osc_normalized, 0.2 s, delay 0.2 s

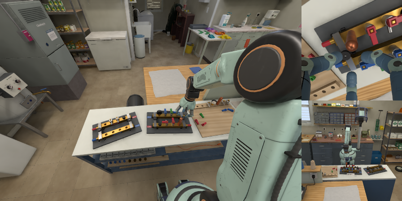R 426 -59 156, 0 1 -100, 85 52 1, 35, tips 0 -25 146, 22 13 146, -22 13 147. Base. Head -6 47. Camera 51 202 715, 68 -7 -73, -11 -99 0

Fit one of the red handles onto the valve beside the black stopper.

[-0.040, -0.341, -0.015, 0.003, 0.000, 0.187, 0.51, 0.000, 0.000, 0.000, 0.000, 0.000, 0.000, 0.000, 0.000, 0.000, 0.000, 0.000, 0.000, 0.000, 0.000]
